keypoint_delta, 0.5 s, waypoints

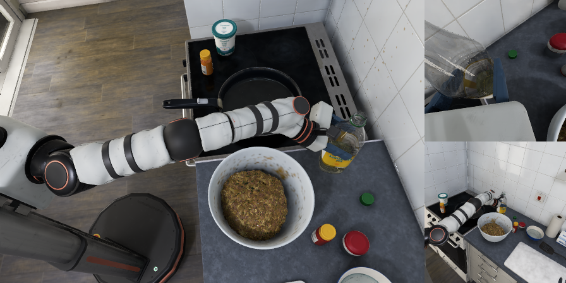R 287 715 321, 84 46 -29, -32 -1 -95, 74. Camera 860, -8 88 46, 100 9 0

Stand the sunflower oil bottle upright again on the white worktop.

R501500500505502521491502480
